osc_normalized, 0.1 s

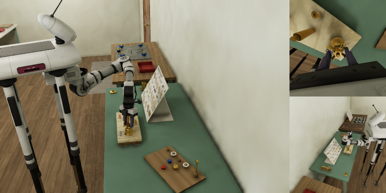R 448 -289 113, -9 -5 -100, 43 -90 0, 43. Base. Camera -46 -1555 1027, 39 79 -47, 89 -45 -3

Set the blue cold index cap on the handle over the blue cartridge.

[0.006, -0.025, 0.081, 0.007, -0.012, -0.028, 0.29, 0.000, 0.000, 0.000]
